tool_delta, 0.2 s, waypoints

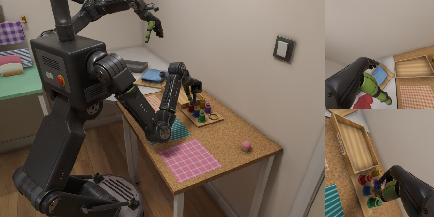R 146 627 1112, 22 97 -13, 55 -1 84, 7, tips 15 31 125, 15 61 126, 7 44 68, -10 42 60, -21 40 54. L -49 365 1304, 0 100 0, -62 0 -79, 96, tips 15 12 123, 21 -106 124, 4 -106 125, -13 -107 122, -28 -104 102. Base. Camera 731, -1 52 85, 100 1 0

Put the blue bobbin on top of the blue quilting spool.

R483505511504499511493t501506498i501495499m500500499r500500500l501500501 L500500500 B500500500
